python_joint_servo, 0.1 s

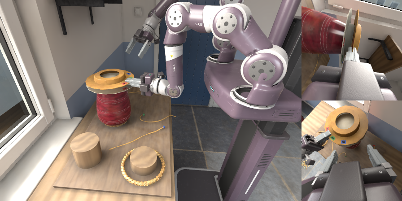R joints 19 3 45 87 61 45 -112, 506 -200 358, 44 50 -74, 74 -67 -1, 94. L joints -33 49 29 111 15 -96 93, 508 -28 275, 95 -30 -4, 4 -1 100, 1. Torso joints 809. Base. Camera 358 675 616, 5 -85 -53, -100 -8 2
right.servo_j([0.340, 0.056, 0.782, 1.516, 1.060, 0.792, -1.960])
right.gripper.move(0.094)
left.servo_j([-0.569, 0.849, 0.507, 1.930, 0.268, -1.672, 1.615])
left.gripper.move(0.001)
torso.move(0.809)
base.move(0.000, 0.000, 0.000)

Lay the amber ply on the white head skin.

left.servo_j([-0.571, 0.875, 0.512, 1.907, 0.270, -1.681, 1.617])
left.gripper.move(0.000)
